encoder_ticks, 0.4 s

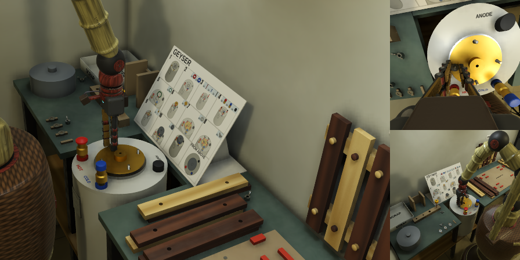R joints -18 3 46 109 0 21 18, 414 124 62, 0 0 -100, 0 -100 0, 20. Torso joints 262. Base. Camera 5 -1181 986, 40 75 -54, 90 -43 7
1845,2085,2572,3290,2048,2293,2252,20,262,0,0,2048

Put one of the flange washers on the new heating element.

1845,2088,2573,3288,2047,2291,2253,31,262,0,0,2048
